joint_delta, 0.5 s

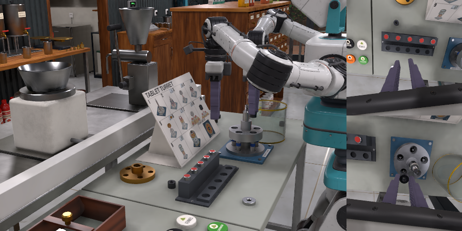R joints 113 10 -97 109 -69 81 -82, 325 19 183, 0 -1 -100, -4 -100 1, 25. L joints 125 71 -102 118 110 -103 63, 359 326 248, 0 0 -100, 26 -96 0, 23. Torso joints 343. Base. Camera -76 1468 614, 43 -85 -29, -89 -45 -2

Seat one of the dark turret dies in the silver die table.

R460486444518439441523475 L499501500500499501500500 B500500500
